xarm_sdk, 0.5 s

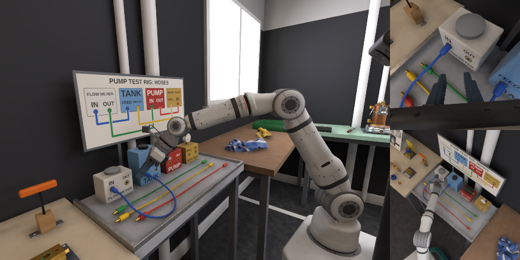R 570 501 98, 38 55 -75, 82 -57 -1, 29. Camera -46 781 391, 73 -66 -20, -67 -74 -2
arm.set_servo_cartesian([570.1, 500.6, 98.1, -179.4, -41.6, 54.7])
arm.set_gripper_position(227)

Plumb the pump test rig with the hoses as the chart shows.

arm.set_servo_cartesian([557.9, 533.1, 90.6, -179.6, -41.7, 77.9])
arm.set_gripper_position(204)
